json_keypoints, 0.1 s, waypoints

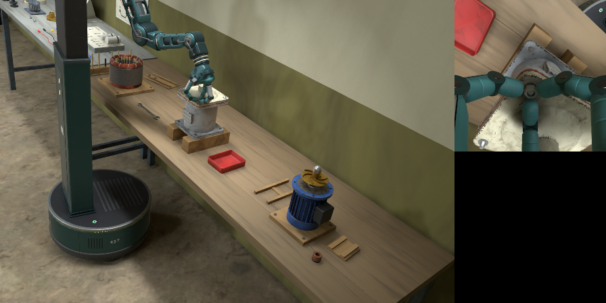R 284 -455 227, 0 0 -100, -27 96 0, 17, tips 0 -17 136, 14 8 136, -15 8 136. Base. Camera -478 -1921 986, 46 73 -51, 88 -46 13
{"arm": {"points": [284.1, -455.8, 346.9, 289.3, -473.2, 226.8, 279.4, -437.4, 227.0], "thumb": [0.0, -17.2, 136.3], "index": [14.3, 8.3, 136.0], "middle": [-14.6, 8.4, 136.4]}, "base": [0.0, 0.0, 0.000]}

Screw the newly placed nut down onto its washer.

{"arm": {"points": [284.3, -456.0, 346.7, 289.9, -473.5, 226.7, 279.3, -437.4, 226.8], "thumb": [0.0, -16.8, 136.3], "index": [14.3, 8.5, 135.9], "middle": [-14.2, 8.4, 136.3]}}
